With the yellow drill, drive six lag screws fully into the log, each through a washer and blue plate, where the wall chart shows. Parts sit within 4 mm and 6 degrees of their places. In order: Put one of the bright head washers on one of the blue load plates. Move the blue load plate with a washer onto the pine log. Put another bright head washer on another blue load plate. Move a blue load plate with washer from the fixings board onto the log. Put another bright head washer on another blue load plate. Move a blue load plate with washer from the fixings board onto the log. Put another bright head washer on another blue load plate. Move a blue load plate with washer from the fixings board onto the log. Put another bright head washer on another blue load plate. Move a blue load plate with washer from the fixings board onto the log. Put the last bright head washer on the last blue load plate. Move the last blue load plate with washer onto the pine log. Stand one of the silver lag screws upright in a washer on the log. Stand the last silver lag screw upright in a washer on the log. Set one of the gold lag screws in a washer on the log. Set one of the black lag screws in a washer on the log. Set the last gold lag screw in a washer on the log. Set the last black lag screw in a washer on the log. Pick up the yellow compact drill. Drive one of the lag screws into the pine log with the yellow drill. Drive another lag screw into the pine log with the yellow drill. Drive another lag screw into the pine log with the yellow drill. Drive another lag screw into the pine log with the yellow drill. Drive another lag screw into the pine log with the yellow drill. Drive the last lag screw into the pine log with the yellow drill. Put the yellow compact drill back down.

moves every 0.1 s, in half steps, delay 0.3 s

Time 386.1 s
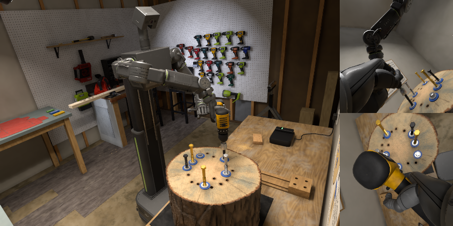C523 R555608472588538471456588484006t528526594i520554585m504536575r492530570l476543568e460544478 L527622504495557418504582556000t529445586i517465554m505466554r492468549l482469546e537614625

R487524489 L500506494
R487526489 L502506494
R487524489 L502506494
R487522491t497543478l506492470 L504506496
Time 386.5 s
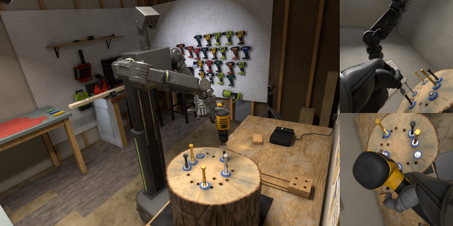C523 R555610472588539471456588484006t528527594i520554585m504536575r492530570l476543568e461545478 L527623503495557418504582556000t529445586i517465554m505466554r492468549l481469546e536615625

R486518493t498541481 L504508496
R486516495t498543478 L506510498
R486514497t498541481 L506512498
R486510499t497541480 L506512500
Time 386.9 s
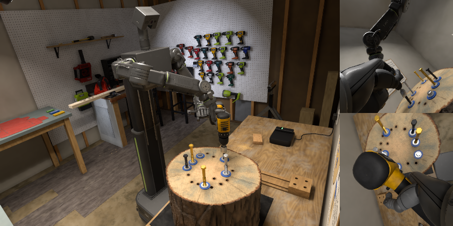C523 R555613472588540474455588485005t528527594i520554586m504536575r492530570l476543568e461546478 L526625503495557418504582557000t529445586i517465554m505466554r492468549l482468546e534616625

R486508499 L508512502
R486506501t498541480 L510514503l500501500
R486504501 L512514503
R486500501 L512514503
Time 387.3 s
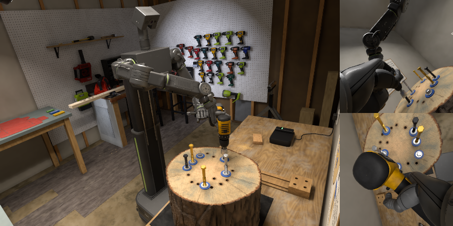C523 R555615471588540476456588485006t528527594i520554586m504536575r492530570l475543568e461547478 L526627502496557418505582557000t529445586i517465554m505466554r492468549l482468546e531618625

R488498503t497541480m500500467 L512514503
R488496503 L514514505l499500501
R488496503 L516516505
R488496503 L516516503
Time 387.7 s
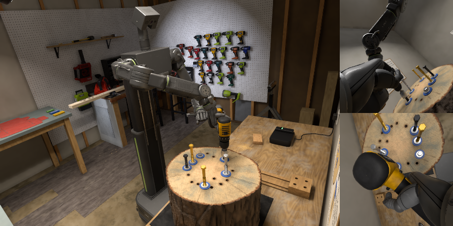C523 R555617472589540477456588484006t529527594i520554586m504536575r492530570l475543568e461548478 L525629502498557418506582557000t529445586i517465554m505466554r492468549l483469545e529619626

R490498505t498542479 L508512502
R486496503t498542480r499504469 L510508501l499499500
R488494503t497542478 L510506503
R490496505t497542479 L504506502
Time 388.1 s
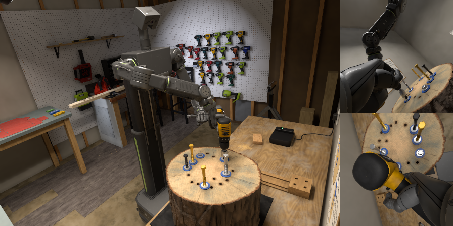C523 R555618472589540476456588484006t528527594i520554586m504536575r492530570l475543568e461549478 L526632502498557418505582557000t529445586i517465554m505466554r492468549l482469546e526620626

R488494503t497543478
R490494505t497542479m499500467 L506502502l499500501
Rt497542478
R490494505t497542479 L500500502
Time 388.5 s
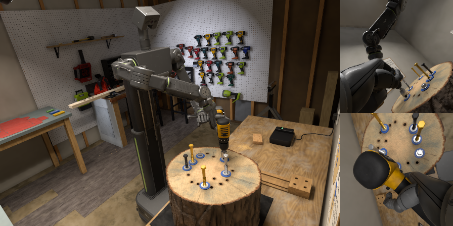C523 R555619471588538473457589486005t528527594i520554586m504536575r492530570l476543568e461549478 L527633502497557418505582557000t529445586i517465554m505466554r492468549l481468546e525620625

Rt499542479 Ll500501500
Rt498540480 Ll500501500
Rt498541480r500504469
Rt498541481
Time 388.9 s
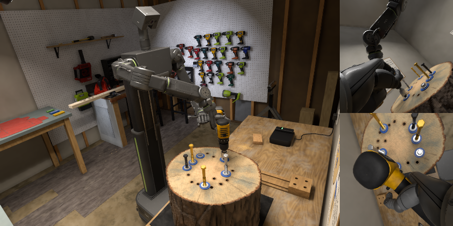C523 R555619472589538473457589485005t527527594i520554586m504536575r492530570l475543568e461550478 L526633502495557418505582557000t529445586i517465554m505466554r492468549l481468546e525620625

Rt498540481
hold
Rt498541479
Rt497541480l505491470
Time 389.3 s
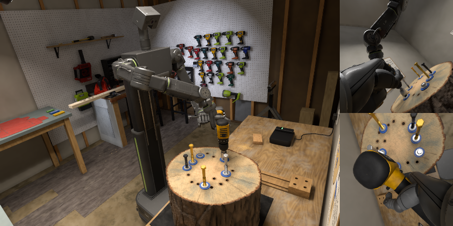C523 R555619471588537471458589486006t529527594i520554586m504536575r492530570l476543568e461550478 L527633502495557418504582557000t529445586i517465554m505466554r492468549l481469546e525620625

Rt496542478
Rt496542479
Rt498541481 Ll501500500
Rt498540480
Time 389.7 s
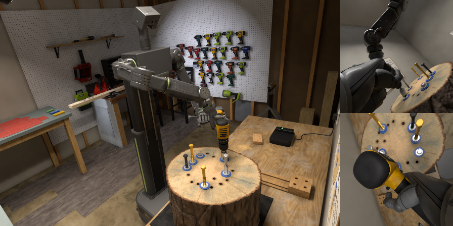C523 R555619471588537471458590486005t529527593i520554586m504536575r492530570l476543568e461550478 L527633502495557418504582557000t529445586i517465554m505466554r492468549l481469546e526620625

Rt498541480
hold
Ll500499500
Rl505491470
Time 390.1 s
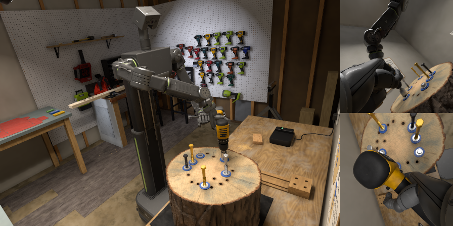C523 R555619471588537471458590487005t529527593i520554586m504536575r492530570l476543568e461550478 L527633502495557418504582557000t529445586i517465554m505466554r492468549l482469546e526620625

Rt498542479
Rt497543479 Ll500500499
Rt496543479l506492470
Rt497541480r499504469
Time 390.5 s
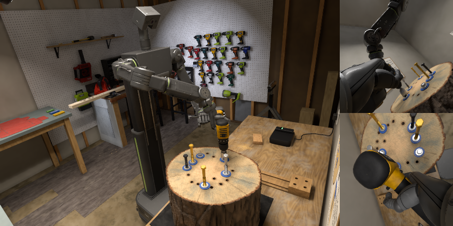C523 R555619471588537471458590487005t529527594i520554586m504536575r492530570l476543568e461550478 L527633502495557418504582557000t529445586i517465554m505466554r492468549l482468546e526620625

hold
hold
L498498504
L496500504l501500501
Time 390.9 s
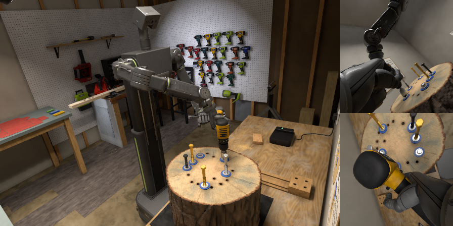C523 R555619471588537471458590487006t528527594i520554586m504536575r492530570l476543568e461550478 L527633502495557418504582557000t529445586i517465554m505466554r492468549l482468545e526620625

R492492506
R492494506 Ll500501501
hold
Rt498542480l506491470
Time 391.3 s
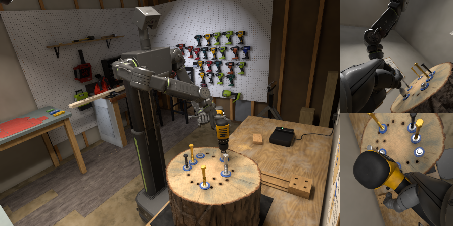C523 R555619471588537471458590486006t529527594i520554586m504536575r492530570l476543568e461550478 L527633502495557418504582557000t529445586i517465554m505466554r492468549l482468545e526620625

Rt497542478m500500467
R492490506t496542479r500504469
Rt496543478
Rt497542479 Ll500499500
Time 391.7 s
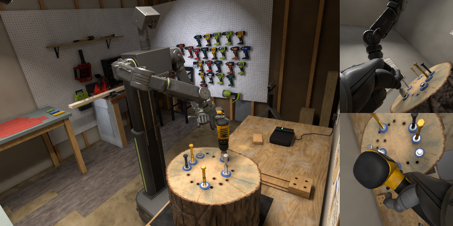C523 R555620471588538472457589486006t529527594i520554586m504536575r492530570l476543568e461550478 L526634502495557418504582557000t529445586i517465554m505466554r492468549l482469546e525620625

hold
Rt499542479
Rt498541480
hold
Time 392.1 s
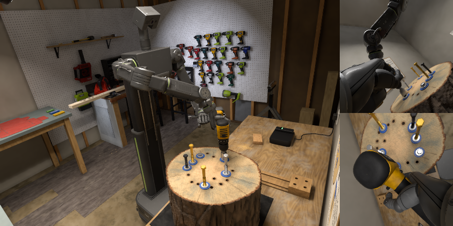C523 R555620471588537471458590486005t528527594i520554586m504536575r492530570l476543568e461550478 L527634502495557418504582557000t529445586i517465554m505466554r492468549l482468546e525620625

Rm499500467 L498498502l500500499
hold
hold
hold
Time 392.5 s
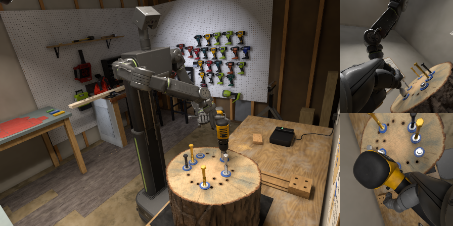C523 R555620471588537471458590486006t528527594i520554586m504536575r492530570l476543568e461550478 L527634502495557418504582557000t529445586i517465554m505466554r492468549l482468546e525620625

Ri496483458
Ll500501501
Rl505491471
hold
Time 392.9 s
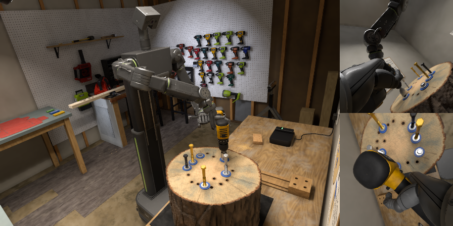C523 R555620471588537471458590486006t528527594i520554586m504536575r492530570l476543568e461550478 L527634502495557418504582557000t529445586i517465554m505466554r492468549l482468545e525620625

hold
Rr499504469
hold
Ll500499500
